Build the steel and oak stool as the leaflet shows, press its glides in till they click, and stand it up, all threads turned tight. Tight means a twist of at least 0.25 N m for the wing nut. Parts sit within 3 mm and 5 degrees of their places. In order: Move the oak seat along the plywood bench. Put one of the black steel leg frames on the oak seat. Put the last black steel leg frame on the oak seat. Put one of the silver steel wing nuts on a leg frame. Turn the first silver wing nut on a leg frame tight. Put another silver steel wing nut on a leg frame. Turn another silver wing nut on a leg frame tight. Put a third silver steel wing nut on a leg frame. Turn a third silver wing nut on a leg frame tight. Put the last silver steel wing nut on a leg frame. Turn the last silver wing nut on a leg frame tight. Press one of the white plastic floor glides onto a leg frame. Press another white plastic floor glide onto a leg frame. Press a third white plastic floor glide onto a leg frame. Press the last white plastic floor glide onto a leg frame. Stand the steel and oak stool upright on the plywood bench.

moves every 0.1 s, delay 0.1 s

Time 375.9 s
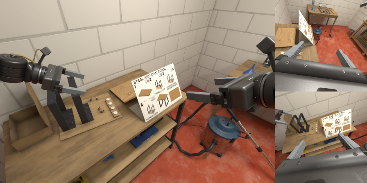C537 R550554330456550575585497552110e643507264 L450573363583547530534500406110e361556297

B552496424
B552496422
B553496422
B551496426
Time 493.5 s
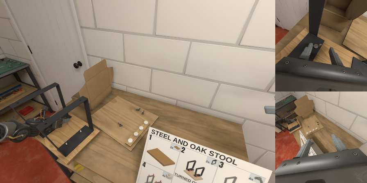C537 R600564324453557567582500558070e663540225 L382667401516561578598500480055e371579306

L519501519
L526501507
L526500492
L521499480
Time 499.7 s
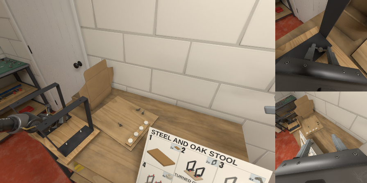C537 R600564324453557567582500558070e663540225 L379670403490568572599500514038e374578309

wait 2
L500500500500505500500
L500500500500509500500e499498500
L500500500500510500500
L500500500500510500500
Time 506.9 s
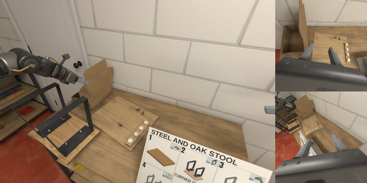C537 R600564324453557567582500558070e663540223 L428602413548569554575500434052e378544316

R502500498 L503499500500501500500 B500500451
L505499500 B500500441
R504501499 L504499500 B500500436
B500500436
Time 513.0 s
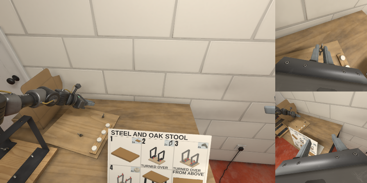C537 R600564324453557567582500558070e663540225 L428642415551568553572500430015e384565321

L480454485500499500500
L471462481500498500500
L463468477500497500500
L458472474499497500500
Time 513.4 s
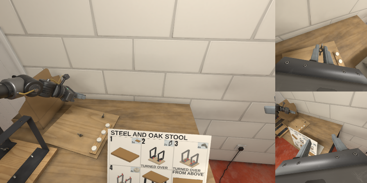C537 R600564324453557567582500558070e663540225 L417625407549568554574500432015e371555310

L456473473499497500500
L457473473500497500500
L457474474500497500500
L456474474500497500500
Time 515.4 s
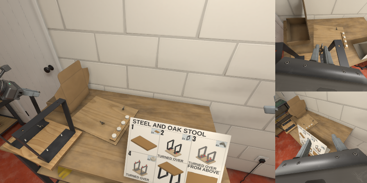C537 R600563325453557567582499558070e665540227 L379602383544567559580500440015e354551280

R507504506 L507502508
hold
hold
L497499496
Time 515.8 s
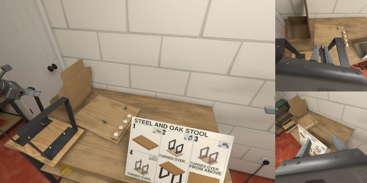C537 R600565324453557567582500558070e662540223 L379602382543569558580500440015e351551277

R496497495
hold
hold
hold
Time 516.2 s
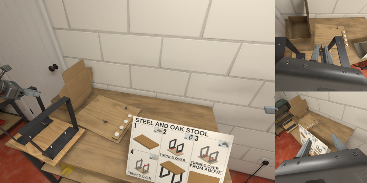C537 R600564324453557567582500557070e663540225 L379602383544568559580500440015e352551279

hold
L499501499
L498511497
L498524497
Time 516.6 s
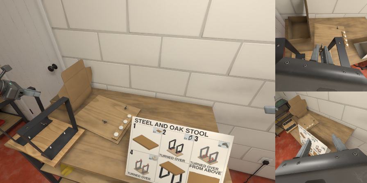C537 R600564324453557567582500558070e663540225 L379604383544568559580500440015e352551279

L499538499
L500548501
L500553500
L499554499
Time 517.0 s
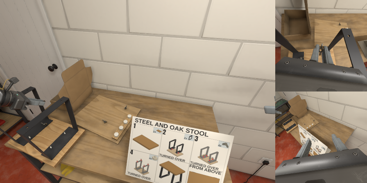C537 R600564324453557567582500558070e663540225 L379623382544568558580500440015e353555280

L499553499
L501552498
L503550494500503500500
L505546488500506500500
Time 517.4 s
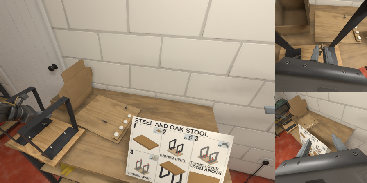C537 R600564324453557567582500558070e663540225 L379645381545568557579499439015e356561287

L509541479501511500500e507513511
L512536472501514500500e505513507
L511527474500513500500e503513503
L508519481500510500500e502511500
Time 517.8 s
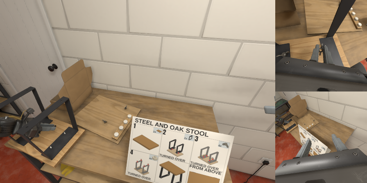C537 R600564324453557567582500558070e663540225 L383660371554568549567500426015e358567290

L504509491e501506500
L501503497500502500500
hold
L500499500
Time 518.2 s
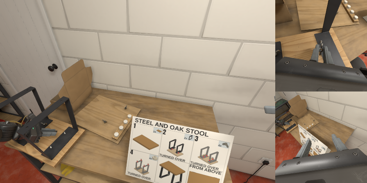C537 R600564324453557567582500558070e663540225 L384662369557568547564500423015e358569290

hold
hold
L507502506500496500500
L515504513500492500500
L520505516500490500500
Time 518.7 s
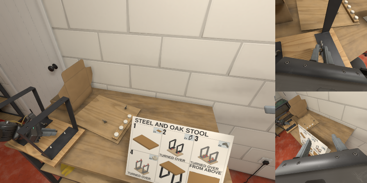C537 R600564324453557567582500558070e663540225 L386663371555568549566500425015e359569291

L518506515500490500500
L513507511500493500500
L507507506500496500500
L503505502
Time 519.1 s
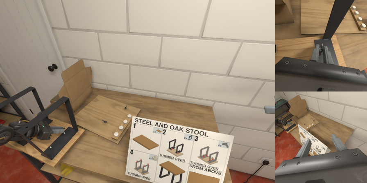C537 R600564324453557567582500558070e663540225 L393666376549568555575500434015e361572294

hold
hold
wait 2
L500500500
L500501500
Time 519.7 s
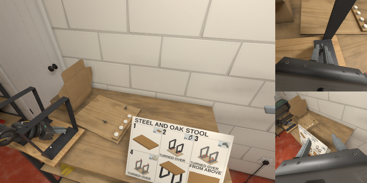C537 R600564324453557567582500558070e663540225 L393667377548568555575500434015e361572294

L500503500
L500504500
L500504500
L500505500
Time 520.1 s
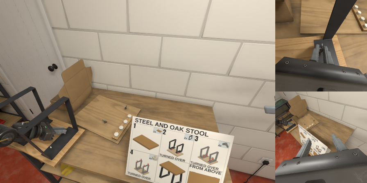C537 R600564324453557567582500558070e663540225 L393668377548568555575500434015e362573294

L500505500
L500504500
L500504500
L500503500
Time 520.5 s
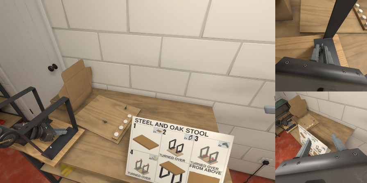C537 R600564324453557567582500558070e663540225 L393670377548568555575500434015e362574295

L500500500
hold
hold
hold
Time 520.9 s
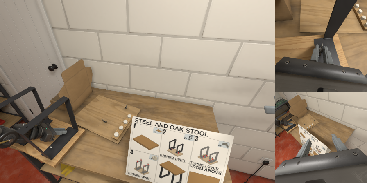C537 R600564324453557567582500558070e663540225 L393670377548568555575500434015e362574295

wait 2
L500500500500500500540
L500500500500500500540
L500500500500500500540
L500500500500500500533
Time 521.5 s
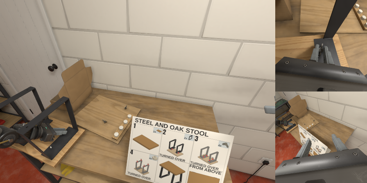C537 R600564324453557567582500558070e663540225 L393670377548568555575500434030e362574295

hold
hold
L497497497501500499500
L492493493504500496500
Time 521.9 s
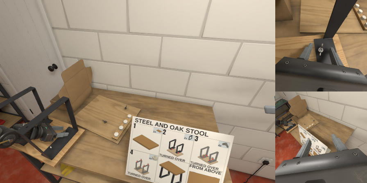C537 R600564324453557567582500558070e663540225 L393670377548568555575500434056e362574294

L487492494505500495500
L485494501
L482497508502500499500
L478500510
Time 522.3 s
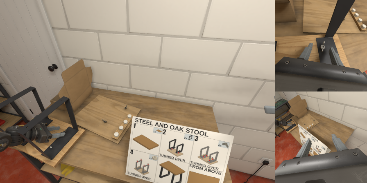C537 R600564324453557567582500558070e663540225 L388667376552562559575500434056e361575292

L481501514
L490500522500500500500
L503500526
L515501526
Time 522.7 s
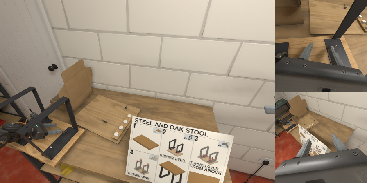C537 R600564324453557567582500558070e663540225 L381667383552562559575500434056e365580297

L523502517
L528502503
L523500488
L514499477
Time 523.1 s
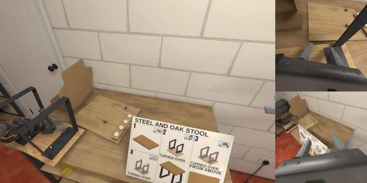C537 R600564324453557567582500558070e663540225 L391667387552562559575500434056e366578298

L502500472
L488501473
L478501482
L473502495
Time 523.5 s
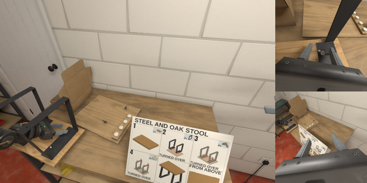C537 R600564324453557567582500558070e663540225 L390667377552562559575500434056e361576292

L475501509
L481501520
L494500526
L509500527
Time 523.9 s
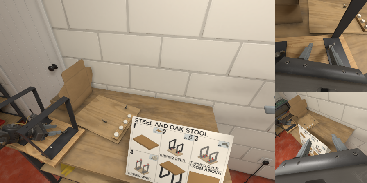C537 R600564324453557567582500558070e663540225 L381667382552562559575500434056e365580296

L521501521
L527501509
L522501502
L511500499
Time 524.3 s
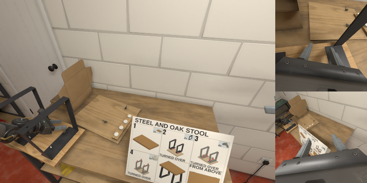C537 R600564324453557567582500558070e663540225 L389668388552562559575500434056e367580299

hold
hold
hold
L506500489
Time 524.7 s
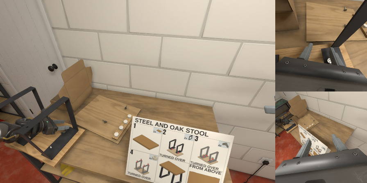C537 R600564324453557567582500558070e663540225 L391668388552562559575500434056e367580300

L509500478e489489490
L500500473
L487500474
L477501481
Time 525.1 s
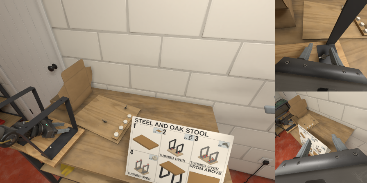C537 R600564324453557567582500558070e663540225 L392667380552562559575500434056e362576294

L473502492
L475501508
L481501520
L496500526
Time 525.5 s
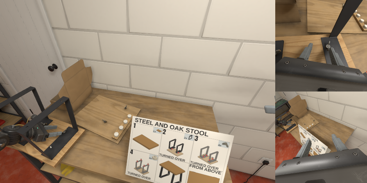C537 R600564324453557567582500558070e663540225 L382667379552562559575500434056e363578295

L511501526
L522501520
L527502511
L526501497
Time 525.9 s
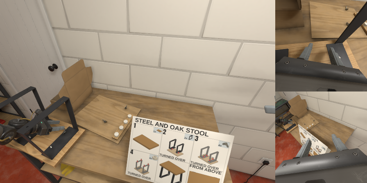C537 R600564324453557567582500558070e663540225 L385667387552562559575499434056e367581300

L521500484
L507500475
L493500473
L481501477
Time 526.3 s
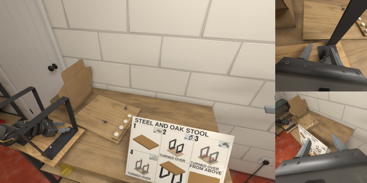C537 R600564324453557567582500558070e663540225 L393667381552562559575500434056e363576295

L475501485
L472502500
L476501514
L490501523
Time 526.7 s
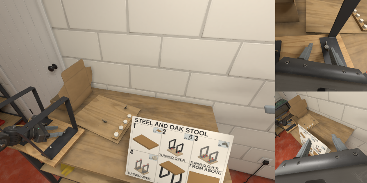C537 R600564324453557567582500558070e663540225 L383668378552562559575500434056e363578294

L504500527
L518501525
L525501519
L527502504
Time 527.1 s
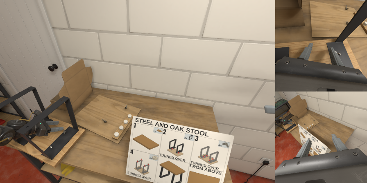C537 R600564324453557567582500558070e663540225 L385667387552562559575499434056e368581300

L524501489
L513500478
L501500473e488489486
L488500475
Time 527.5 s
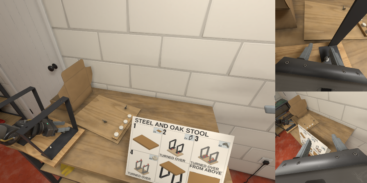C537 R600564324453557567582500558070e663540225 L393668383552562559575500434056e364577296

L481501482
L480502491
L482502499
L489500503
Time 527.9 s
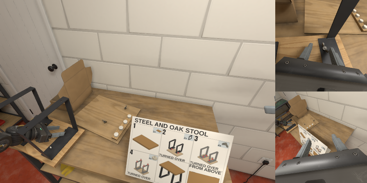C537 R600564324453557567582500558070e663540225 L386668377552562559575500434056e362577293

L497500501
L504500497
L510500493500500501494
L512500492499501501500
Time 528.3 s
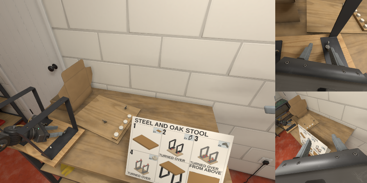C537 R600564324453557567582500558070e663540225 L386668376552562559575500434056e361576292

L512501493497503503500
L509503496494505505500
L505504500493507507500
L503503502495505505500
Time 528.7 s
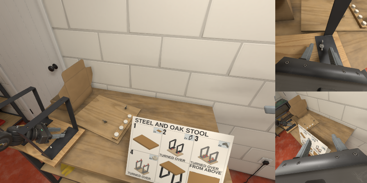C537 R600564324453557567582500558070e663540225 L390669374551568553572500430050e362573295

hold
hold
L499500499500500500460
L499500499500500500460
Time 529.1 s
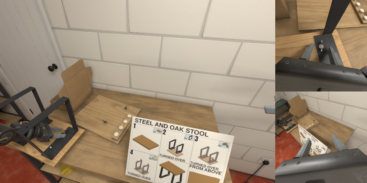C537 R600564324453557567582500558070e663540225 L391670374551571549569500428050e362573296

L500500500500500500460
L500500500500500500461
hold
hold
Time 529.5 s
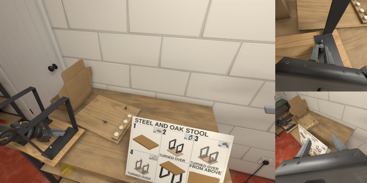C537 R600564324453557567582500558070e663540225 L391670374551571549569500428005e362573296

hold
hold
hold
hold
L500499501500505500500
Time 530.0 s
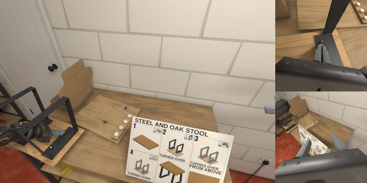C537 R600564324453557567582500558070e663540225 L391670374551571549570500428003e362573296

L499499501500510500500
L499499501500513500500
L499499501500513500500
L500499501500512500500
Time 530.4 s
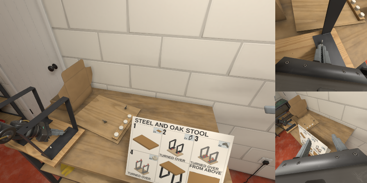C537 R600564324453557567582500558070e663540225 L391670374557571541559499419003e365574299

L500499501500511500500
L500499501500508500500
hold
hold
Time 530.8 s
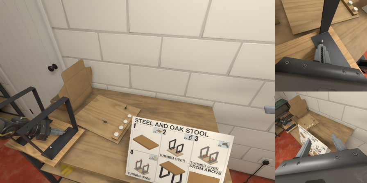C537 R600564324453557567582500558070e663540225 L390670374562571534549499413003e368575302

L500499500501501500531
hold
hold
L500500500
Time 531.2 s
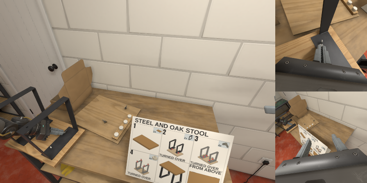C537 R600564324453557567582500558070e663540225 L390670375562571535549500413017e367575302

hold
hold
L500498500
L499487500500499500500
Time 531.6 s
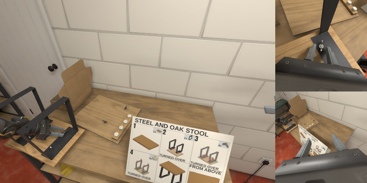C537 R600564324453557567582500558070e663540225 L390670375562571534548500412034e368575302

L497476500500497500500
L492472505500491499500
L487474509501485499500
L483476512501482499500
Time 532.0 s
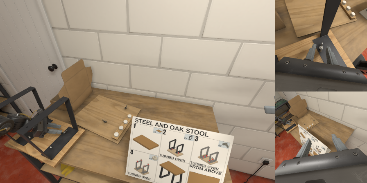C537 R600564324453557567582500558070e663540225 L389662375560570538554500416034e364569299

L481477513501481499500
L483475512502483499500
L486469510502485499500
L491460506501490499500
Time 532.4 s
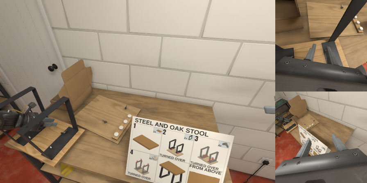C537 R600564324453557567582500558070e663540225 L381650381547569555576501435034e357562289

L495452503500495499500
L498447501
L500444500500500500500
L500443500
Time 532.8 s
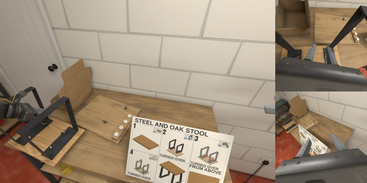C537 R600564324453557567582500558070e663540225 L379629382544568559580500440034e353556281

L501444500500500500518
L508449502
L517458506
L530472512500500500500
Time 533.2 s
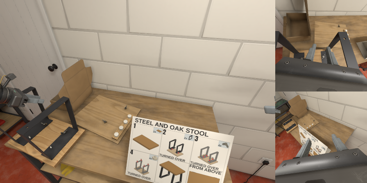C537 R600564324453557567582500558070e663540225 L381607383543568560581500441042e352552279

L542485516499499500500
L550494519499498500500
L554496520500498500500
L555496520e516491530
